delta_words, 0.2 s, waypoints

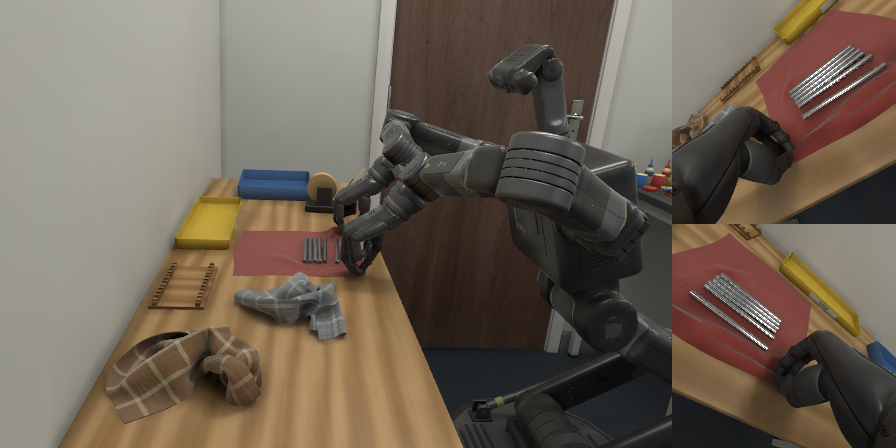R 56 417 1195, -2 100 0, -100 -2 -6, 0, tips 16 44 122, 22 55 125, 6 45 119, -10 41 58, -21 41 52. L 70 417 983, -2 100 0, 100 2 5, 0, tips 16 -43 121, 22 -55 124, 4 -49 122, -10 -41 57, -22 -41 52. Base. Camera 1231, 2 32 95, 100 -6 0

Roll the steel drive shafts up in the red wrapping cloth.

R left 1 down 2 tipaway 0t503525487i498482493m500495498r500501498l500500499 L left 1 down 2 near 1 tipaway 0t504475487i498514494m501509495r499499500l500499499 B500500500
